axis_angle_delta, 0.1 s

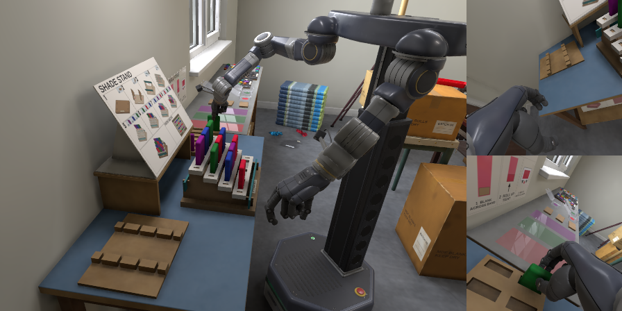R 385 -552 90, 11 -14 -98, -45 -89 8, 11, tips 15 34 123, 23 61 125, 5 60 125, -10 40 63, -21 39 57. L 503 328 182, 0 0 -100, -98 21 0, 58, tips 15 -10 124, 24 -84 126, 7 -83 126, -10 -40 66, -21 -39 60. Base. Camera 860 795 644, -35 -81 -47, -92 38 5

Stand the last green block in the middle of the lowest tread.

right position: 0.1 0.0 0.8; rotation: -0.89 0.31 -0.34 0.1; gripper: 0.0; thumb: 0.4 3.1 -1.4; index: -0.2 -1.5 -0.6; middle: 0.0 -1.7 -0.8; ring: 0.0 0.0 -0.3; little: 0.0 0.0 -0.2
left position: 0.0 0.0 0.0; gripper: 5.8; thumb: 0.0 0.0 0.0; index: 0.0 0.0 0.0; middle: 0.0 0.0 0.0; ring: 0.0 0.0 0.0; little: 0.1 0.0 0.0
base: 0.0 0.0 0.0
